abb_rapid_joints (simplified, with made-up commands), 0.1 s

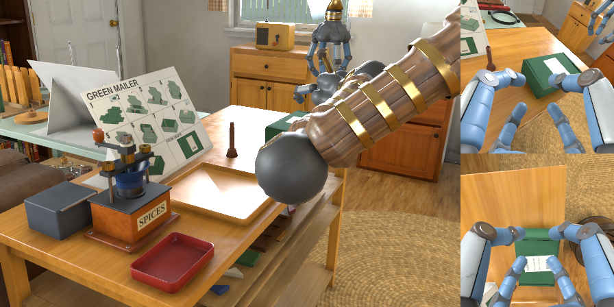R joints 75 94 -98 96 92 -80 -110, 647 -556 226, 3 0 -100, -65 76 -2, 60, tips 0 -40 179, 40 0 179, 0 39 179, -40 0 179. L joints 38 54 -109 133 -2 -64 -147, 552 -157 208, 65 -62 -44, -3 -60 80, 60, tips 0 39 179, 40 0 179, 0 -40 179, -40 0 178. Torso joints 350. Base. Camera 166 997 537, 46 -81 -37, -87 -50 0
T_ROB_R: MoveAbsJ [74.6,93.6,-98.3,96.1,91.8,-79.8,-109.6], v10, fine, tool0;
T_ROB_R: g_MoveTo 59.9;
T_ROB_R: Set_thumb [0.0,-40.1,179.0];
T_ROB_R: Set_index [40.0,-0.3,178.5];
T_ROB_R: Set_middle [-0.2,39.4,178.6];
T_ROB_R: Set_ring [-39.9,-0.4,178.8];
T_ROB_L: MoveAbsJ [38.3,53.9,-109.4,133.1,-2.1,-64.4,-146.7], v10, fine, tool0;
T_ROB_L: g_MoveTo 59.9;
T_ROB_L: Set_thumb [0.0,39.5,178.8];
T_ROB_L: Set_index [39.8,-0.1,179.0];
T_ROB_L: Set_middle [0.2,-40.0,178.7];
T_ROB_L: Set_ring [-40.1,-0.2,178.4];
Set_torso [350.0];
Set_base [0.0,0.0,0.0];

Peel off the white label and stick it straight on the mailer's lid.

Stop;
